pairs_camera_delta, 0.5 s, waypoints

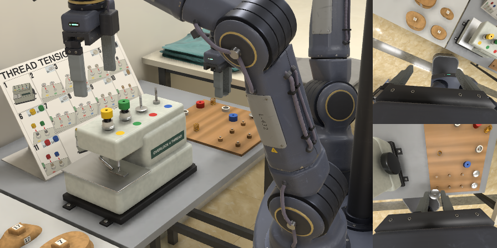R 97 -89 1653, 3 90 44, 59 -37 72, 29. L -153 -81 1051, 3 90 43, 28 -42 86, 110. Base. Camera 808, -3 -90 -43

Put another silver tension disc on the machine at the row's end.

R: position x=-151 y=-36 z=-136 rotation rx=-0.3 ry=-0.1 rz=+0.0 grip=-8 | L: position x=+0 y=+0 z=+0 rotation rx=+0.1 ry=+0.0 rz=+0.0
